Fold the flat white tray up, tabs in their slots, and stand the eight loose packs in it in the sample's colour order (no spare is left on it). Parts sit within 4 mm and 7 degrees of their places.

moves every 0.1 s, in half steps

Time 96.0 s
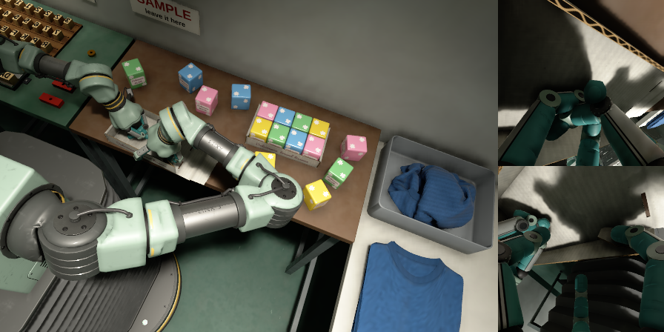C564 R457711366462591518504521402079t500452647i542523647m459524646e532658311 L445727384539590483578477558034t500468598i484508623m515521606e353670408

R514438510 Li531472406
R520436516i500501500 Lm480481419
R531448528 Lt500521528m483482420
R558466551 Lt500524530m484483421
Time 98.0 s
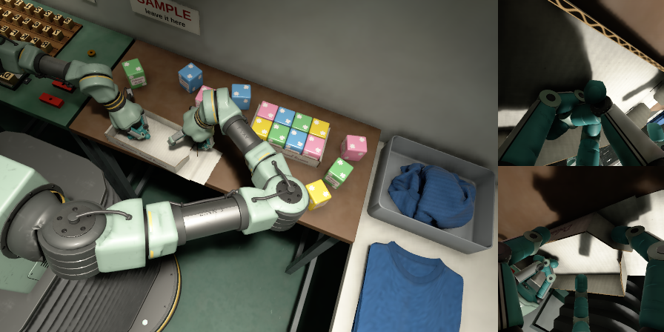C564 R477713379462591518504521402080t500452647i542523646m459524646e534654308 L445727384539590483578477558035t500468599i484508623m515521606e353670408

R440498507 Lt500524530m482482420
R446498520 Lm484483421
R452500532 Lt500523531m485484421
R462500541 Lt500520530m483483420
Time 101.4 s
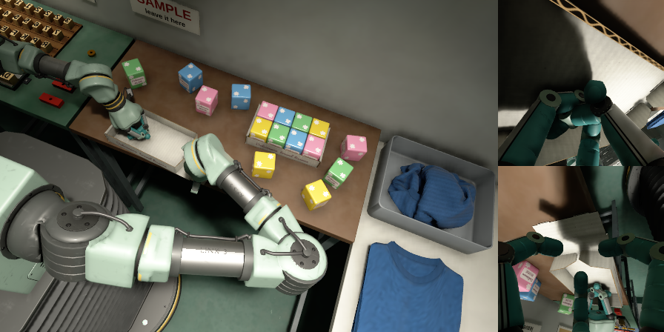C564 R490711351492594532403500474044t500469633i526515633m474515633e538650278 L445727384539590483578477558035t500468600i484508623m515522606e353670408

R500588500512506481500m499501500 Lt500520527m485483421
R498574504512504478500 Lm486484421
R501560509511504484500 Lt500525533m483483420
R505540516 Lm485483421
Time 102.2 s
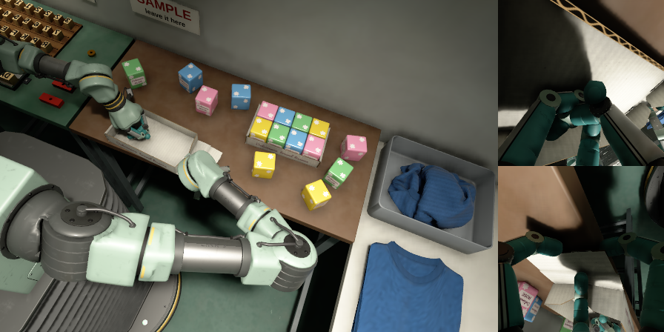C564 R492725355502593538403511478046t500469633i527516633m473516633e537658281 L445727384539590483578477558035t500468598i484508623m515521606e353670408

R500478514490494518500 Lt500525533m485483421
R498474520489492524500 Lt500525532m486484421
R493472523487488525500t500501500i499500500m501499500 Lt500525533m484483420
R489470528489480528500i496498499m503498499 Lt500524532m486483421
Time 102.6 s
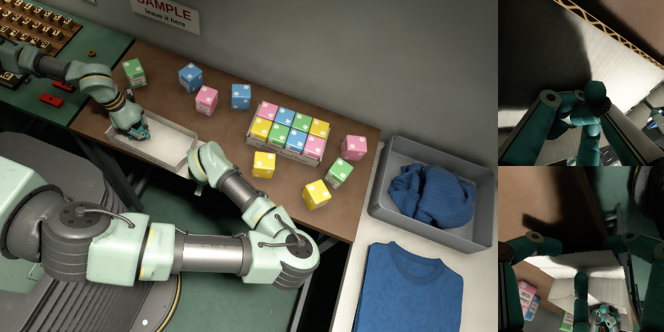C564 R492723356491594532403500474049t500469633i531517635m473516633e537656282 L445727384539590483578477558035t500468599i484508623m515521606e353670408

R483468529492472529500t500505498i489494495m508495496 Lm487485421
R476466529496464531500t500508496i485492493m512493493 Lt500521529m484483420
R471462530500460531500t500508496i487493492m511494494 Lt500524530m487484421
R470460531503458531500t500496502i504503502m494504504 Lt500525531m487485421
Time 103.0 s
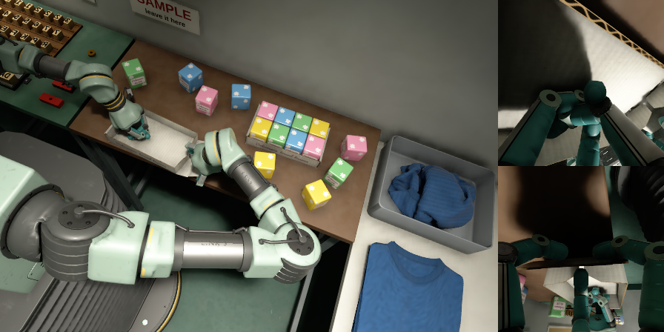C564 R489718360473593526410485459026t500477629i518510629m484509627e538654284 L445727384539590483578477558035t500467600i484508623m515521606e353670408

R469458534505460530500i509506504 Lt500521528m485484420
R467456535507466526500t500494503i511507506 Lt500525530m488485421
R466456533509474522500i507505503 Lt500523530m486483420
R471464525i504504502m498501500 Lt500519528m487484420
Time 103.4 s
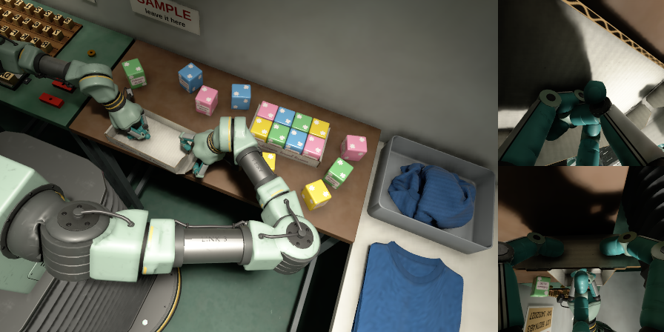C564 R484712365456587522422475443045t500470633i529516634m475515633e537655288 L445727384539590483578477558035t500468598i484508623m515521606e353670408

Rt500499500i498500499m503498498 Lt500519529m487485421
Rt500503499i491495496m507496496 Lm484483420
R495494503t500507497i486492493m511493494 Lt500520529m485484421
Rt500507496i488493493 Lm485485421
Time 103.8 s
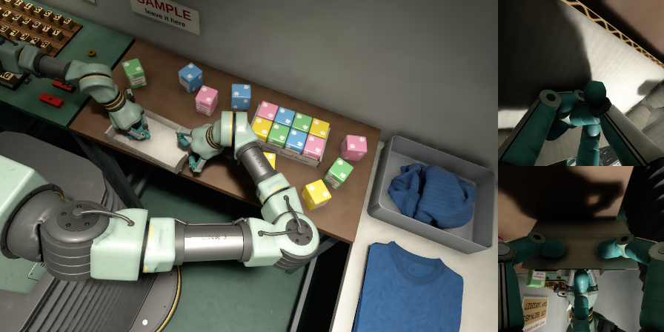C564 R482709367452585522425474440035t500473632i523513631m481511629e537655289 L445727384539590483578477558035t500468598i484508623m515521606e353670408

Rt500505498i494497497m502498499 Lm482483420
Rt500495502i508505504m490506505 Lm484483421
Ri512507506 Lm484484421
Ri512507506 Lt500521529m481483420
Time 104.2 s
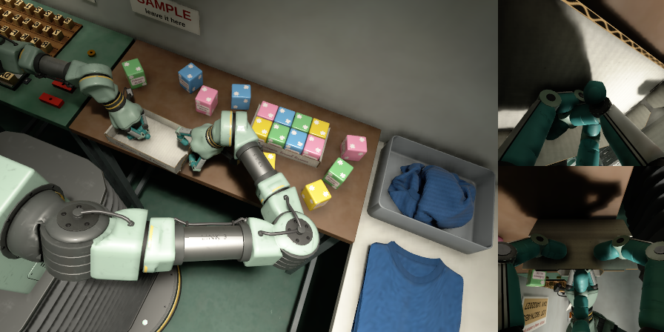C564 R481709367452585523425474440038t500472632i524514631m477513631e537655290 L445727384539590483578477558035t500467599i484508623m515521606e353670408

Rt500498501i506504503 Lt500521528m484484421
Rt500498501i499500500 Lt500526531m482483420
R495496503501500502500t500499501i497498499 Lt500522529m484483421
R486490511499504503500 Lt500523531m485484421
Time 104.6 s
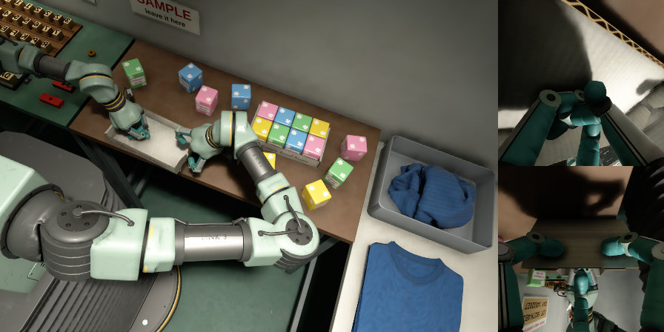C564 R481709367452585523425473440046t500469633i527516634m474515632e537655290 L445727384539590483578477558035t500468599i484508623m515521606e353670408

R476484518495512508500e498502520 Lm483483420
R469486522488524515500e498504523 Lt500525531m485483421
R467492523479540520500i499500499 Lt500521528m486485421
R471504521470554524500 Lt500524532m484483420
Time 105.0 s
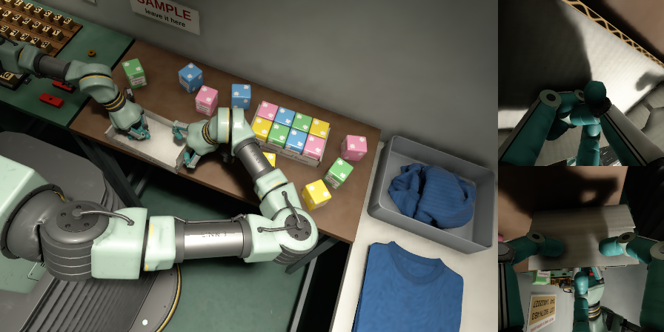C564 R478707369450583524421467448045t500469633i527515633m474515632e537655292 L445727384539590483578477558035t500468598i484508623m515521606e353670408

R476514518464564525500 Lt500524532m485484421
R481522512457572525500 Lm485485421
R486526508452578521500i498501500 Lm482483420
R490528504450578515500 Lm485484421
